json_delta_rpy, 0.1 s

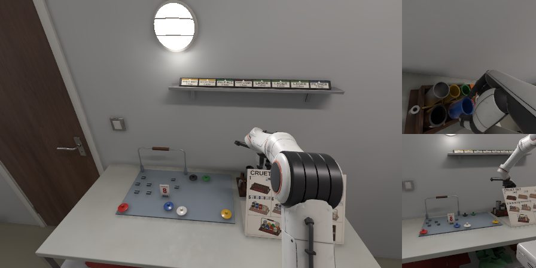R 765 -122 148, -10 -12 -99, 76 -65 0, 27, tips 22 34 176, 21 100 178, 9 64 89, -15 60 80, -31 60 72. Base. Camera 33 164 785, 87 7 -49, 8 -100 0

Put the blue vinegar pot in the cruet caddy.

{"arm": {"position": {"x": 0.0, "y": 1.2, "z": -3.3}, "grip": 0.08}}
